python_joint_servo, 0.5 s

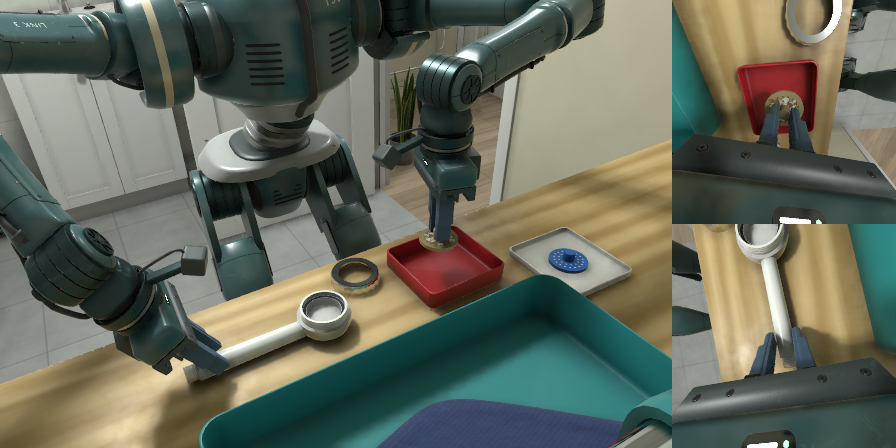R joints -56 126 25 97 147 -47 90, 444 -281 29, 0 50 -86, 100 0 0, 24. L joints 97 26 -99 103 -86 83 150, 424 63 80, 0 1 -100, -96 29 0, 14. Torso joints 316. Base. Camera 921 -331 511, -75 35 -56, 45 89 -5
right.servo_j([-0.978, 2.194, 0.442, 1.698, 2.565, -0.814, 1.576])
right.gripper.move(0.024)
left.servo_j([1.690, 0.453, -1.721, 1.805, -1.494, 1.456, 2.614])
left.gripper.move(0.014)
torso.move(0.316)
base.move(0.000, 0.000, 0.000)

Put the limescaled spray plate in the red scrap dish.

right.servo_j([-0.978, 2.195, 0.442, 1.699, 2.564, -0.813, 1.577])
right.gripper.move(0.001)
left.servo_j([1.678, 0.475, -1.732, 1.815, -1.510, 1.447, 2.601])
left.gripper.move(0.000)
